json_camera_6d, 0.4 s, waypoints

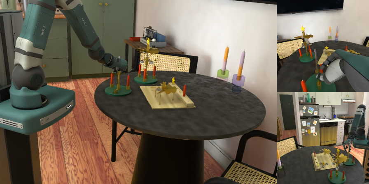R -102 -109 1453, -11 44 89, 99 -3 14, 7, tips 15 33 124, 16 64 125, 6 45 63. Base. Camera 1296, 5 -93 -36
{"arm": {"position": [-0.102, -0.109, 1.453], "rotation": [-0.087, -0.900, 0.428, 0.990, -0.031, 0.137], "gripper": 0.007, "thumb": [0.015, 0.033, 0.124], "index": [0.016, 0.064, 0.125], "middle": [0.006, 0.045, 0.063]}, "base": [0.000, 0.000, 0.000]}

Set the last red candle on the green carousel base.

{"arm": {"position": [-0.049, -0.110, 1.413], "rotation": [-0.020, -0.884, 0.467, 0.999, 0.000, 0.043], "gripper": 0.009, "thumb": [0.015, 0.030, 0.124], "index": [0.015, 0.064, 0.125], "middle": [0.006, 0.044, 0.068]}, "base": [0.000, 0.000, 0.000]}
